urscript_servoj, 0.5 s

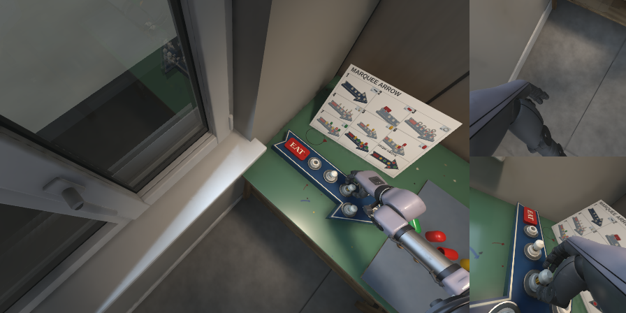R joints -38 44 99 22 -23 25, 285 -501 896, -1 -1 -100, 100 -7 -1, 34, tips 15 22 124, 23 71 126, 5 72 126, -11 40 66, -27 38 59. L joints -34 0 51 6 -32 0, -168 256 660, -79 -9 -61, -61 -3 79, 96, tips 15 12 123, 26 -105 124, 5 -106 125, -16 -106 122, -40 -102 103. Torso joints 646. Base. Camera 214 -15 1733, 35 -10 -93, -27 -96 0
servoj([-0.6677, 0.7721, 1.7307, 0.3852, -0.4091, 0.4434]) # right
rq_move(165) # right
set_thumb([0.015, 0.022, 0.124]) # right
set_index([0.023, 0.071, 0.126]) # right
set_middle([0.005, 0.072, 0.126]) # right
set_ring([-0.011, 0.040, 0.066]) # right
set_little([-0.027, 0.038, 0.059]) # right
servoj([-0.6015, 0.0012, 0.8850, 0.1070, -0.5547, -0.0063]) # left
rq_move(0) # left
set_thumb([0.015, 0.012, 0.123]) # left
set_index([0.026, -0.105, 0.124]) # left
set_middle([0.005, -0.106, 0.125]) # left
set_ring([-0.016, -0.106, 0.122]) # left
set_little([-0.040, -0.102, 0.103]) # left
set_torso([0.646])
set_base([0.000, 0.000, 0.0000])

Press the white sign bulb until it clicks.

servoj([-0.5772, 0.9952, 1.6475, 1.5528, -0.5428, -0.9489]) # right
rq_move(166) # right
set_thumb([0.015, 0.023, 0.124]) # right
set_middle([0.005, 0.071, 0.126]) # right
servoj([-0.6021, 0.0018, 0.8866, 0.1064, -0.5554, -0.0057]) # left
set_base([0.000, 0.000, -0.0001])
